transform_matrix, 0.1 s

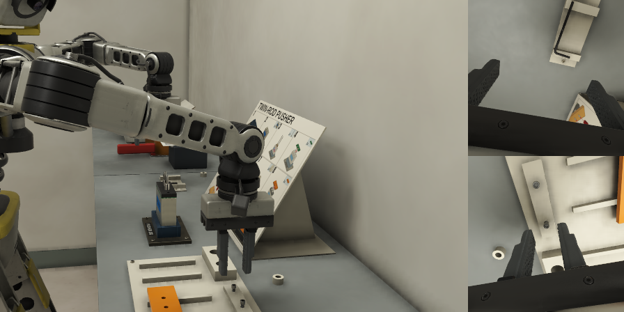R 423 -404 61, 0 0 -100, -100 0 0, 30. L 383 256 142, 0 0 -100, 100 0 0, 110. Base. Camera 193 -1206 436, 26 94 -22, 97 -26 3
right matrix: 0.000 -1.000 0.000 0.423 -1.000 0.000 0.002 -0.404 -0.002 0.000 -1.000 0.061; gripper: 0.030
left matrix: 0.001 1.000 0.000 0.383 1.000 -0.001 0.000 0.256 0.000 0.000 -1.000 0.142; gripper: 0.110
base: 0.000 0.000 0.000

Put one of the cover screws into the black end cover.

right matrix: 0.000 -1.000 0.000 0.424 -1.000 0.000 0.002 -0.404 -0.002 0.000 -1.000 0.053; gripper: 0.021
